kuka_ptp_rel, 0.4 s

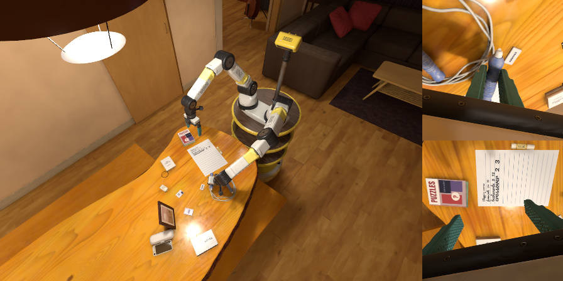R joints -4 29 -7 89 -7 61 0, 633 -199 1020, 0 0 -100, 0 100 0, 110. L joints 21 73 40 49 -23 66 -136, 788 116 829, 1 -43 -90, 64 -69 33, 22. Camera 1167 581 2104, -40 -46 -79, -70 71 -6

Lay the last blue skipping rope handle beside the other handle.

L: PTP_REL {A1 0.83, A2 3.23, A3 -2.07, A4 -3.15, A5 -1.87, A6 1.07, A7 -3.75}
L: GRIP(0.0)
